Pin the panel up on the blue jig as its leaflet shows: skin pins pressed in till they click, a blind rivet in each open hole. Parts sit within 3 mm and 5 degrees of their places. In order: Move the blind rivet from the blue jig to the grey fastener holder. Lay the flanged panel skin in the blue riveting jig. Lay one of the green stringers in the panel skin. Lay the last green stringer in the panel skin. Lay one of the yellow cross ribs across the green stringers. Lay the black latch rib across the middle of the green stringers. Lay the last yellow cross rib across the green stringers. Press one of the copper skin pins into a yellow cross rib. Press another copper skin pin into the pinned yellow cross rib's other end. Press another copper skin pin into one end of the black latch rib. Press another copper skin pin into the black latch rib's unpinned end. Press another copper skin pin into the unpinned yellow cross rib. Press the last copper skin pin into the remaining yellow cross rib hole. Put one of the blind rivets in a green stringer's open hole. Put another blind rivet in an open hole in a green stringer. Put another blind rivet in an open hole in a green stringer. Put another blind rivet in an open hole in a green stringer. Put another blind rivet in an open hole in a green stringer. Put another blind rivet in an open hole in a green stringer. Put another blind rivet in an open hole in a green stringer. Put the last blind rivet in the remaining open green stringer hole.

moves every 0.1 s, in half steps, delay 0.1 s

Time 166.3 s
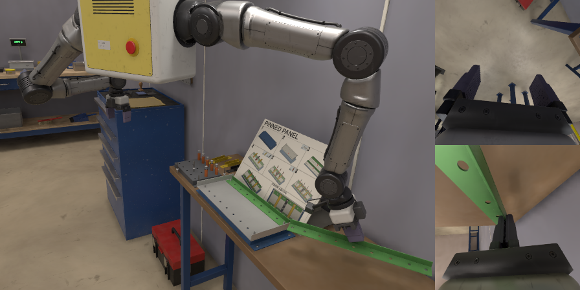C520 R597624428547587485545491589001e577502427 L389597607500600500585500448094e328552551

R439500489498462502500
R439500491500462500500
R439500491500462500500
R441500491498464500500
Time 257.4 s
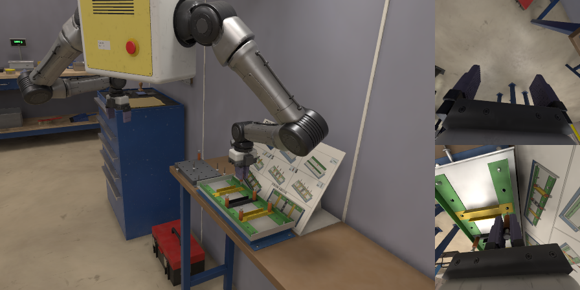C520 R527626523500600500588500547012e559556452 L389597607500600500585500448094e328552551

R498514500
R500516500
R500518500
R500516500
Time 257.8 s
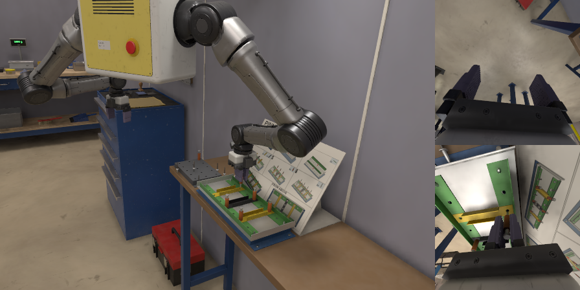C520 R527629523500600500588500547012e558557452 L389597607500600500585500448094e328552551

R500512500
R500508500
hold
hold
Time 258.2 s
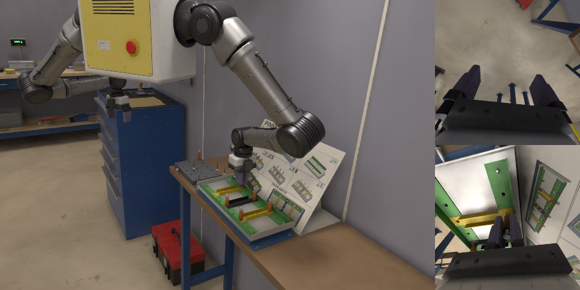C520 R527631523500600500588500547012e558558453 L389597607500600500585500448094e328552551

hold
R500510500
R498518500
R498520500
R498518500
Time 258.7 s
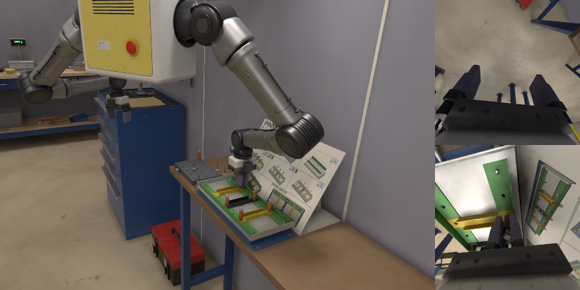C520 R527633524500600500588500547012e557558453 L389597607500600500585500448094e329552551

R498520500
R498518500
hold
hold
hold
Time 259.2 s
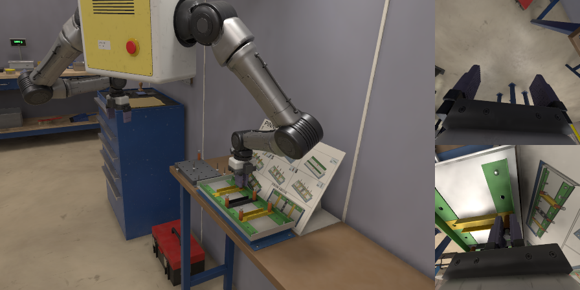C520 R527634524500600500588500547012e556559453 L389597607500600500585500448094e329552551

R498510498
R498506498
R498502498
R498498498
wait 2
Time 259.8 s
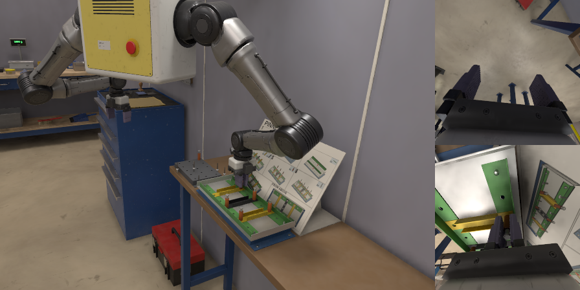C520 R527634524500600501588499547012e557559453 L389597607500600500585500448094e328552551

hold
R498498500500500500514
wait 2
R500498500
hold
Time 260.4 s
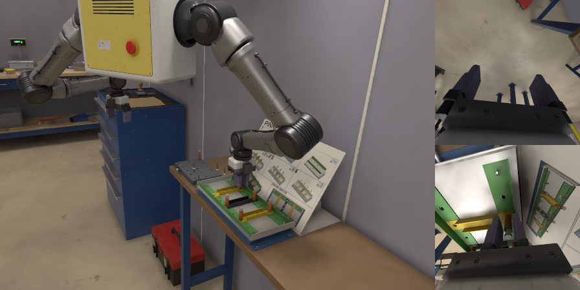C520 R527634524500600501588499547025e557559453 L389597607500600500585500448094e328552551

hold
hold
hold
R500488500
R498474502
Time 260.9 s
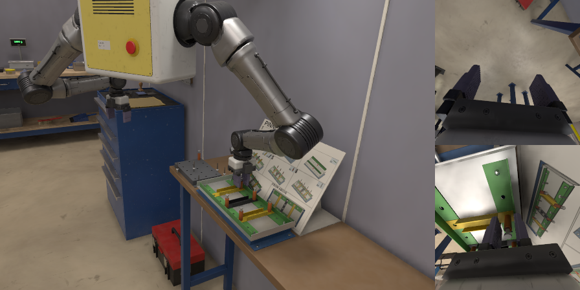C520 R527634524500600500588499547026e557559453 L389597607500600500585500448094e328552551

R493458513
R482448530
R467452555
R454464574
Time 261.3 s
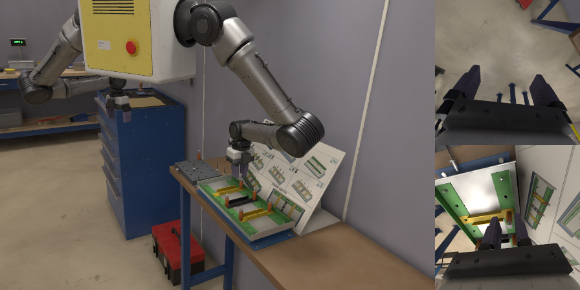C520 R524624528501600501588499547026e558558455 L389597607500600500585500448094e329552551

R447480585
R447490589
R447496589
R447498589
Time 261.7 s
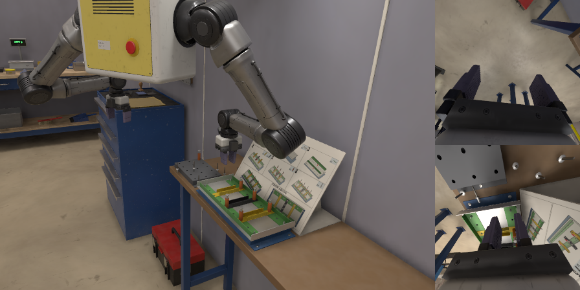C520 R513620547500600500588499547026e551566471 L389597607500600500585500448094e328552552

R445498589
R447498589
R447498587500500502500
R447500587
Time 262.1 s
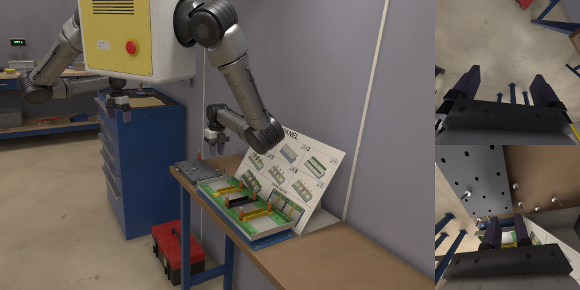C520 R502620566500600500588500547026e540571491 L389597607500600500585500448094e329552552

R445502589
R445506587
R453512578
R460516568
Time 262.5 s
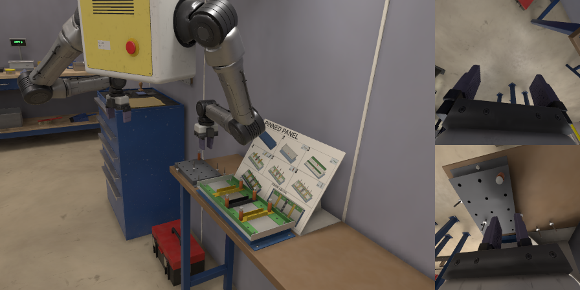C520 R490621585500600500588501547026e527571510 L389597607500600500585500448094e329552552

R472516547
R484514527
R495508510
hold
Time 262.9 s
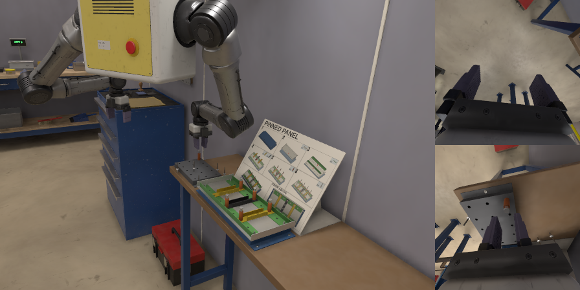C520 R484624594500600500588500547026e519569520 L389597607500600500585500448094e329552552

hold
hold
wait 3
R498506504
R495514508
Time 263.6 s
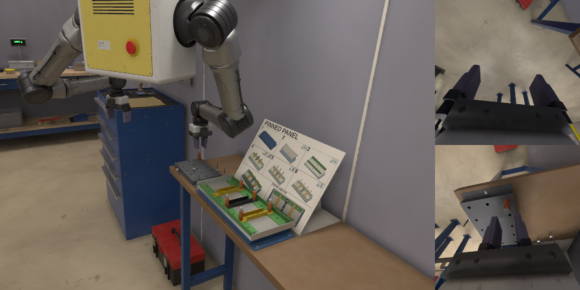C520 R484624594500600500588500547026e518569520 L389597607500600500585500448094e328552551

R493528513
R493540513
R497542508
R498536502
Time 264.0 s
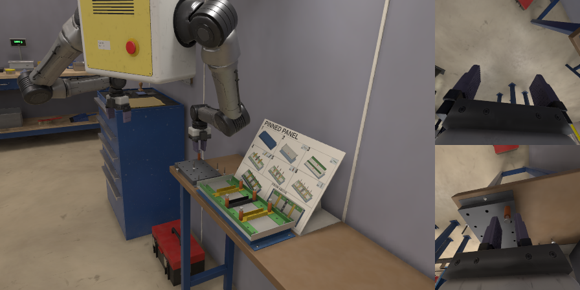C520 R483630597500600500588500547026e515568523 L389597607500600500585500448094e329552551

R500528500
R500520500
R500510500
hold
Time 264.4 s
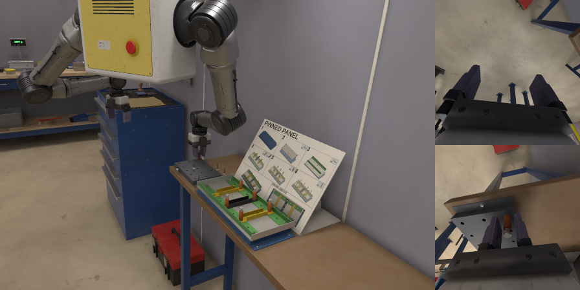C520 R483637597500600500588500547026e512568524 L389597607500600500585500448094e328552551

hold
R500500500500500498474
hold
hold
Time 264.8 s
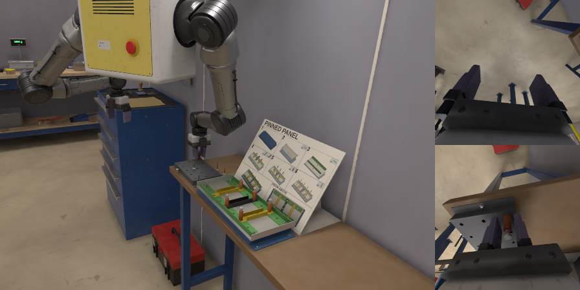C520 R483637597500600500588500548026e512568524 L389597607500600500585500448094e328552551

hold
hold
hold
hold
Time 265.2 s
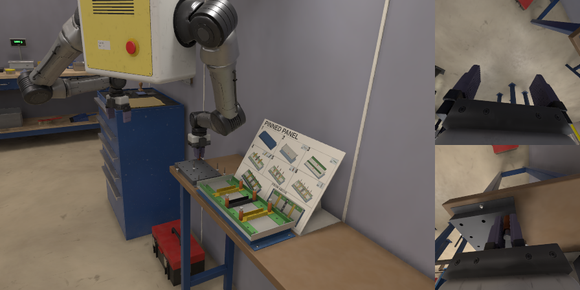C520 R483637597500600500588500548013e512568524 L389597607500600500585500448094e328552551

hold
R500488500
R500474498
R503462494e524498494
R504456482
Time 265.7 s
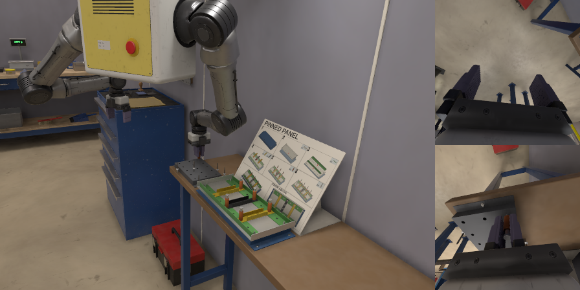C520 R483634597500600500588499547013e513568523 L389597607500600500585500448094e328552551

R510460455
R516472426
R520482410
R522488402
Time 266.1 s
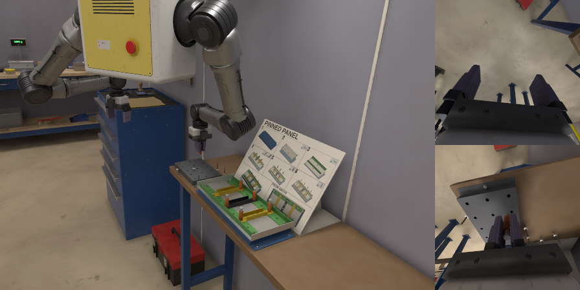C520 R485626588500600501588499547013e521571515 L389597607500600500585500448094e329551551

R521494400
R521496398
R521498398
R521498398
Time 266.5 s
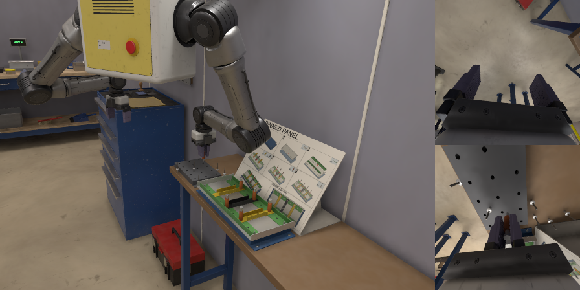C520 R490623566500600501588499547013e531574496 L389597607500600500585500448094e329551551

R521496400
R521496400
R521498400
R521498400
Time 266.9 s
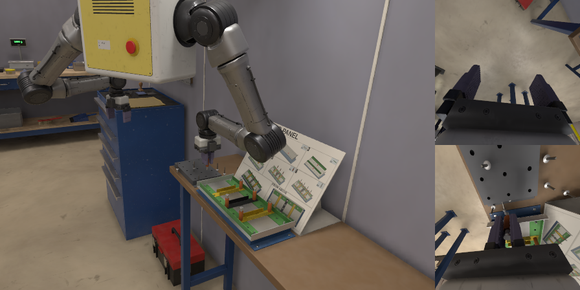C520 R494622544500600501588499547013e540573476 L389597607500600500585500448094e329551551

R522500402
R522506404
R519512412
R516516424
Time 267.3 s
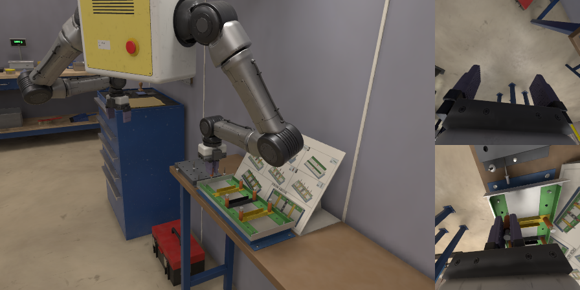C520 R499623523500600500588499548013e547567457 L389597607500600500585500448094e329551551

R511516447
R507514469
R503508488
hold
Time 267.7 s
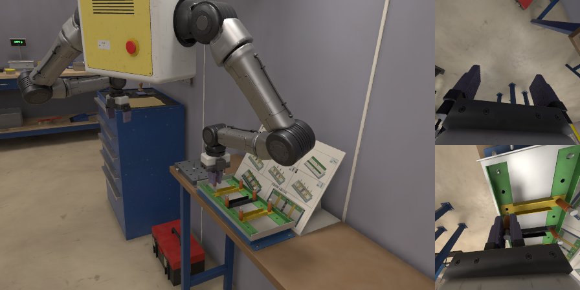C520 R502626510500600500588500547013e550562447 L389597607500600500585500448094e329551551

hold
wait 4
R500504500
R500510500
R500514500
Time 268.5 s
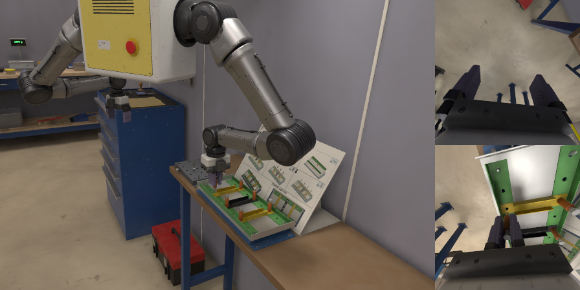C520 R502627510500600500588500547013e550561447 L389597607500600500585500448094e329551551

R500516500
R500518500
R500516500
R498512500
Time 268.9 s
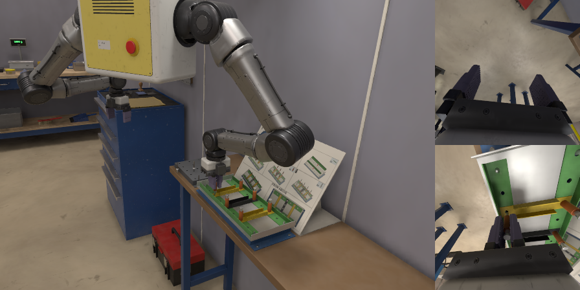C520 R502630510500600500588500548013e549562447 L389597607500600500585500448094e329551551

R500508500
hold
R500504500
hold
hold
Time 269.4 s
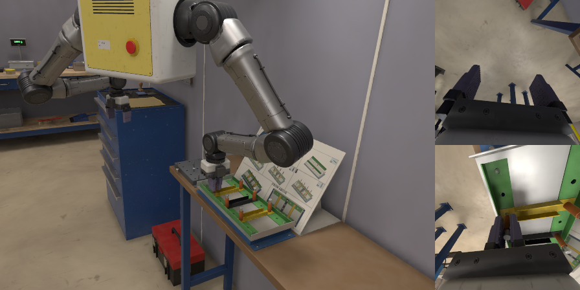C520 R502632510500600500588500548013e549563447 L389597607500600500585500448094e329551551

R500510500
R500516500
R500518500
R500520500
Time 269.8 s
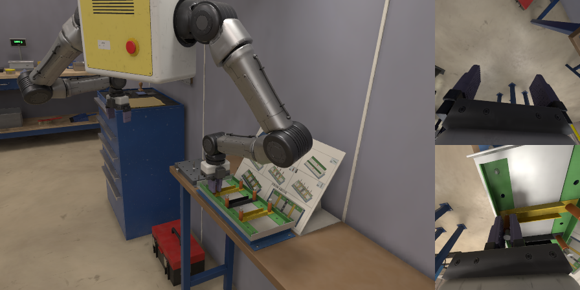C520 R502633510500600500588500548013e549563447 L389597607500600500585500448094e329551551

R500520500
R500516500
R500516500
hold
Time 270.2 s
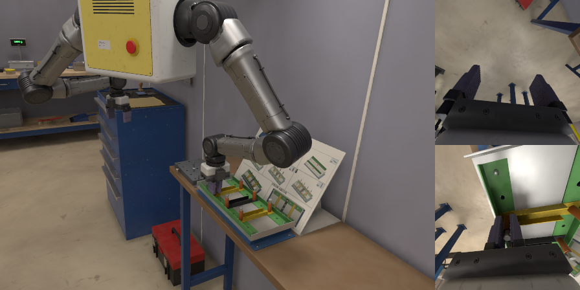C520 R502635510500600500588500548013e548563447 L389597607500600500585500448094e329551551

hold
R500510500
R500504500
R500502500
R500498500
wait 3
R500498500500500500513
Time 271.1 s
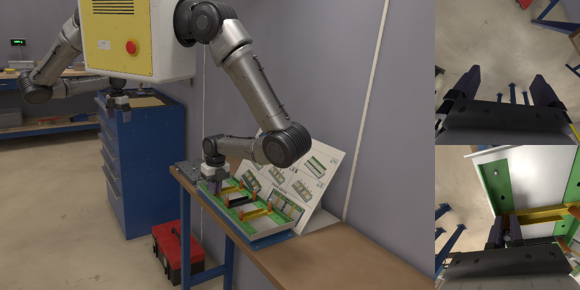C520 R502635510500600500588500548013e548563447 L389597607500600500585500448094e329552551

hold
hold
hold
hold
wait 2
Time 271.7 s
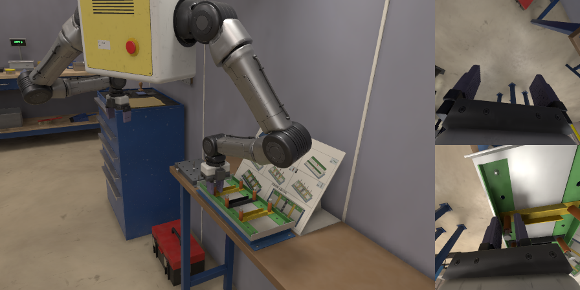C520 R502635510500600500588500548026e548563447 L389597607500600500585500448094e329551551

hold
R500488500e510496505
R500474502e512494505
R497456510
R486444523500500500492
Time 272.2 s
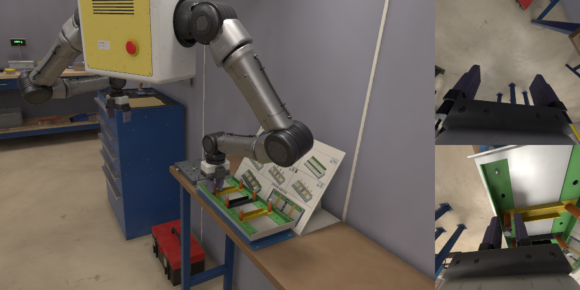C520 R502632510500600500588500548026e550563448 L389597607500600500585500448094e328552551

R474450550
R462468574
R455490586
R453506588
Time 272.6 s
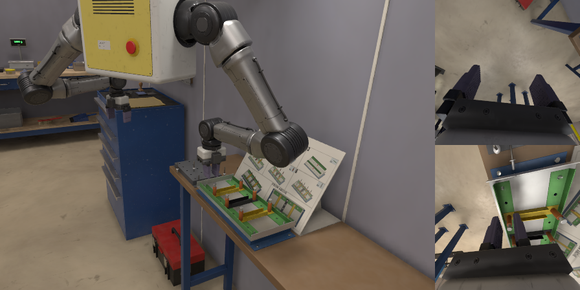C520 R497622520500600500588500547019e547567456 L389597607500600500585500448094e329552551

R459518580
R464526567500498502500
R476524546
R486518527500500500500
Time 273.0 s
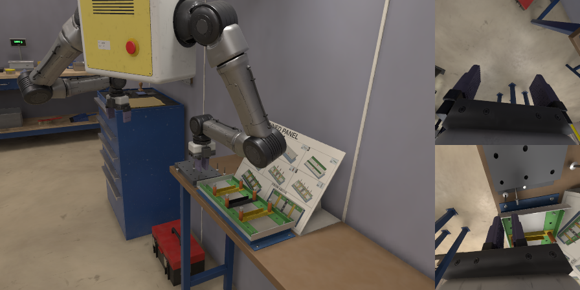C520 R488625537500600500588500548018e536575472 L389597607500600500585500448094e329552551

R495510512
hold
hold
hold
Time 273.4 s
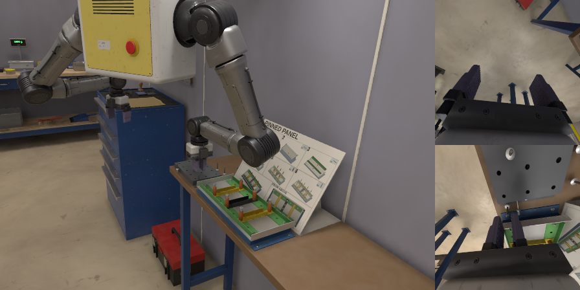C520 R486628541500600500588500548018e534576475 L389597607500600500585500448094e328552551

hold
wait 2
R496508504
R493518511
R493530513
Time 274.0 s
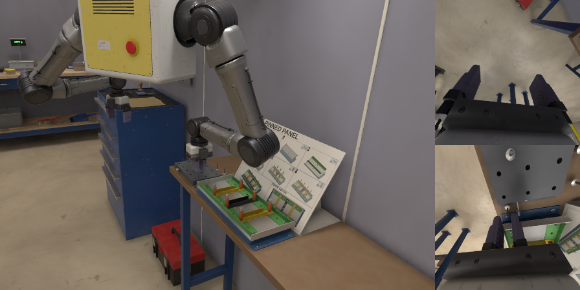C520 R485629542500600500588500548018e533576475 L389597607500600500585500448094e329552551

R495540510
R496536504
R498526500
R500514500
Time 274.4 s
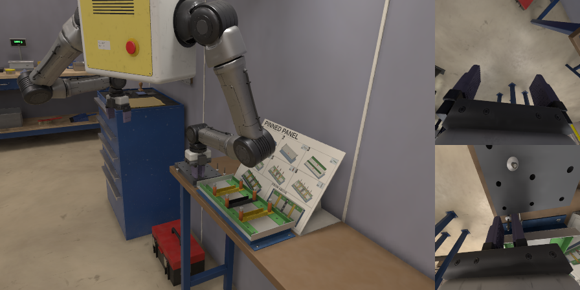C520 R484636544500600500588500548018e531577477 L389597607500600500585500448094e329552551

R500504500
hold
R500500500500500500482
hold
hold
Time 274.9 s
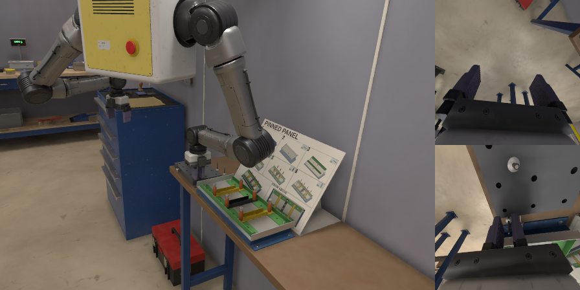C520 R484638544500600500588500548018e530577477 L389597607500600500585500448094e328552551

hold
hold
hold
hold
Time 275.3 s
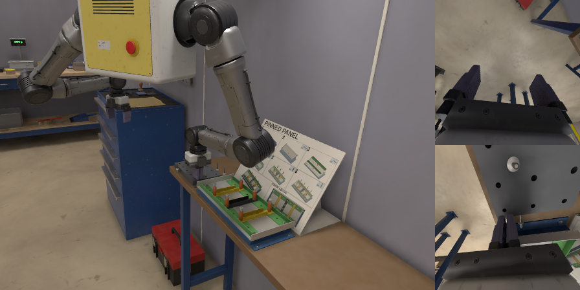C520 R484638543500600500588500548003e530577477 L389597607500600500585500448094e328552551

hold
R500486500
R502468498
R509448489
R518434476
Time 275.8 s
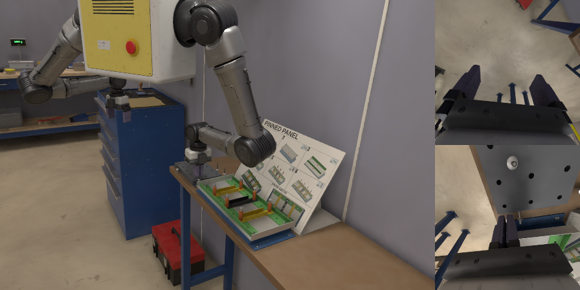C520 R485633543500600500588500548003e531577477 L389597607500600500585500448094e329552551

R536436455
R551448437e559468443
R562468422e566458428
R569484416
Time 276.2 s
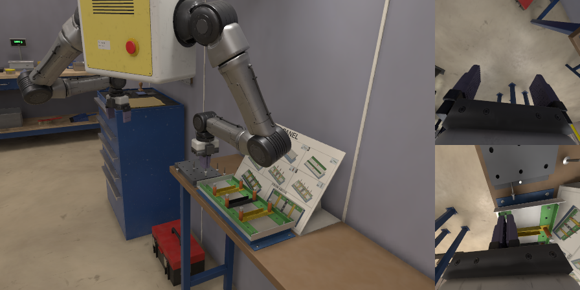C520 R493620532500600500588500548003e540572469 L389597607500600500585500448094e328551551

R571494414
R571498414
R569500414
R569502414
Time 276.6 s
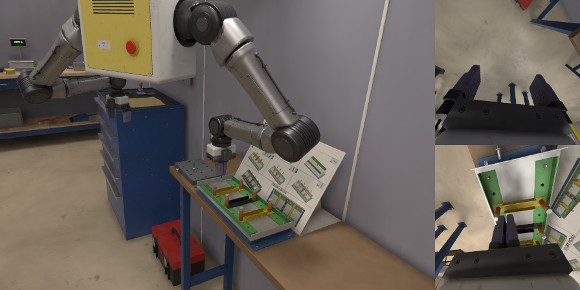C520 R509619513500600500588500548003e554560450 L389597607500600500585500448094e329551551

R573502415
R575500419
R578500423
R582500427
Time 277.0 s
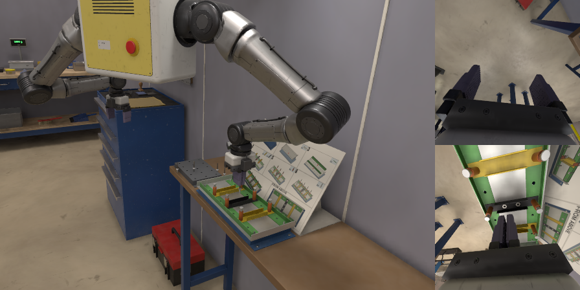C520 R525619495500600500588500548003e565541435 L389597607500600500585500448094e329551551

R589502434
R592506444
R584520453
R571532464
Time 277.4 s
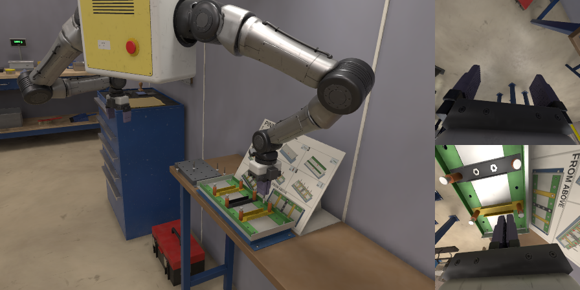C520 R544620481500600500588500548003e573521429 L389597607500600500585500448094e329551551

R546534476
R523528488
R508516495
hold
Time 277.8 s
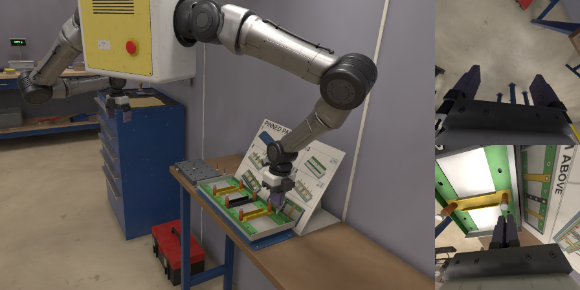C520 R553627477500600500588500548003e574518429 L389597607500600500585500448094e329551551

hold
hold
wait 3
R500504500
R500510500
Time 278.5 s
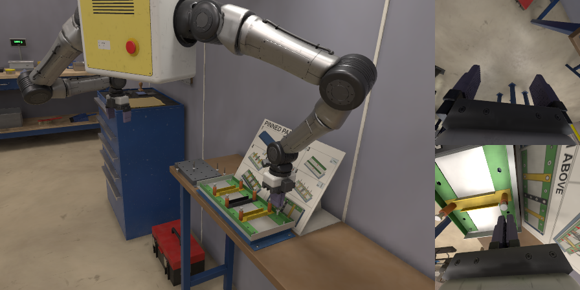C520 R553627477500600500588500548003e574518429 L389597607500600500585500448094e329551551

R500514500
R500516500
R500516500
R500514500
